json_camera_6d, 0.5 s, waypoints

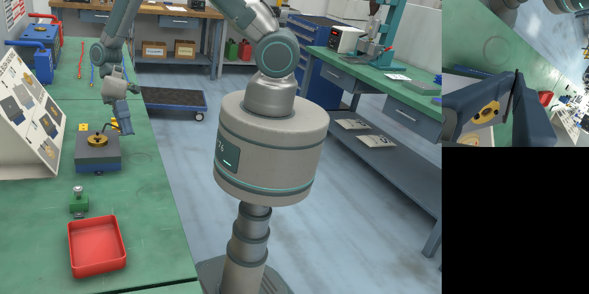R -291 -49 1123, 27 96 0, 45 -13 -89, 3. Camera 620, 12 -88 -47
{"arm": {"position": [-0.291, -0.049, 1.123], "rotation": [0.854, -0.238, 0.464, 0.446, -0.125, -0.886], "gripper": 0.003}}

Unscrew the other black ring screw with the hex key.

{"arm": {"position": [-0.304, -0.063, 1.102], "rotation": [0.833, -0.542, 0.109, 0.316, 0.306, -0.898], "gripper": 0.000}}
